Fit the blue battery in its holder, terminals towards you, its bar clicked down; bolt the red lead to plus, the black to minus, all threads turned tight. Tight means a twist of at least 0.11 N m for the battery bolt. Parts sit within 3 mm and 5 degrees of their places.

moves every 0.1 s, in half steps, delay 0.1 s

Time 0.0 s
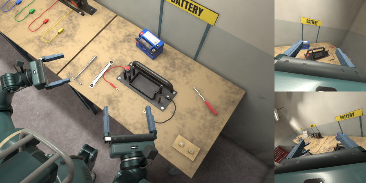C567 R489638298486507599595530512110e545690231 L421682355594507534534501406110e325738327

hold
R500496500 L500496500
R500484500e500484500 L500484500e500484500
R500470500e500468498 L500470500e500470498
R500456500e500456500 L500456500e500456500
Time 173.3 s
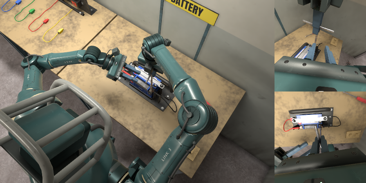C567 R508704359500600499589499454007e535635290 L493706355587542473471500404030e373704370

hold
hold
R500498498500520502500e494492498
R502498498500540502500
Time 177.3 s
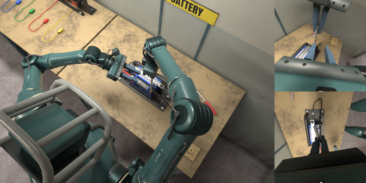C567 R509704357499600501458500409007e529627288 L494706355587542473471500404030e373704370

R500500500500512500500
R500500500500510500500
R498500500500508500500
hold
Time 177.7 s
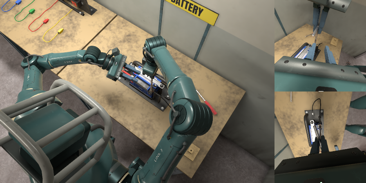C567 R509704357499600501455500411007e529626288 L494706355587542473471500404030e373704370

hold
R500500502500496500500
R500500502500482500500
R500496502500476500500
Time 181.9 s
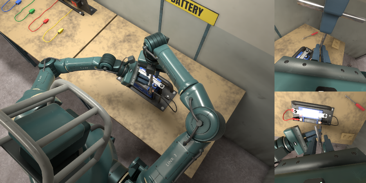C567 R508695353498600500596502472026e540634285 L508714351587542473470500404007e389712371

R500498500
hold
R500490500
R500478500
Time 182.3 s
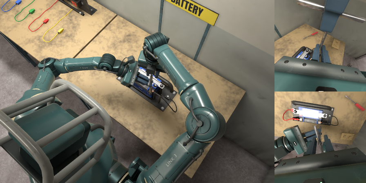C567 R508694353498600500596502472026e540633284 L508714351587542473470500404007e389712371

R506468500504500500500 L496498502504500500500
R520466498508500498500 L490498506512500500500
R544474496514500494534 L476498514524500502500
R570490496522502492500 L460500520540502506500
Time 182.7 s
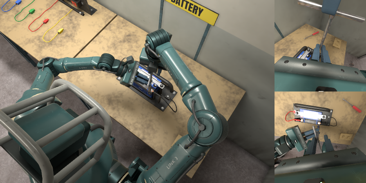C567 R512688353499600506596502472027e542631280 L506714352586545477471508405008e387710371

R596506494532502490500 L448502528552504508500
R608520492538500488500 L444504532556506510500
R608526492538500486500e554514416 L442506534556510512500
R596524494534502488500 L440508534554514518500
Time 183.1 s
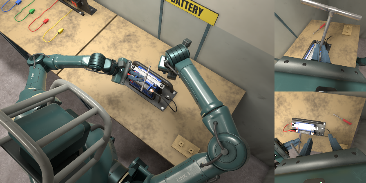C567 R535691351508595531596501472060e554633263 L494715359582557494465543417007e377702372

R574516496526502490500 L438510534552518522500
R550512496518500494500 L440514534550520524500
R528508498510500496500 L438520536548522524500
L436522536546524526500
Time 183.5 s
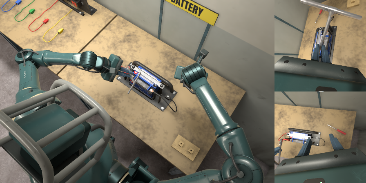C567 R547694351513588545596500471060e559636254 L481718366571570508445562444007e368694372

R502500500 L434526538544526528500
L432530538542530530500
L430534538540532532500
L428538540540532532500
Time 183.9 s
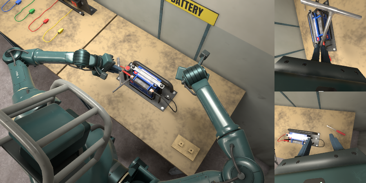C567 R547694351514588545596500471060e559636254 L466724374558580518423560479007e360688368

L426542542538534532500
L422548544534536532500
L418554546532538534500
L414560548528542534500
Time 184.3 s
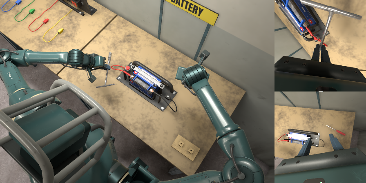C567 R547694351514588545596500471060e559636254 L450735384544586527410541516007e351683363

L408562550526542534500
L404560554524538532500
L400560554522534528500
L402556554518532524500
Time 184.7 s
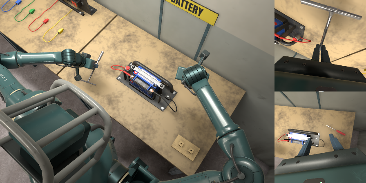C567 R547694351514588545596500471060e559636254 L429748395532589532413515547007e343677356

L414554548516526520500
L434556536512518516500
L460554522506510510500
L484548508502504504500
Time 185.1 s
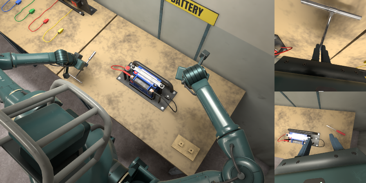C567 R547694351514588545596500471060e559636254 L415761404527590535420500560007e342675354

L496536502
L500526498
L500516500
L500512500
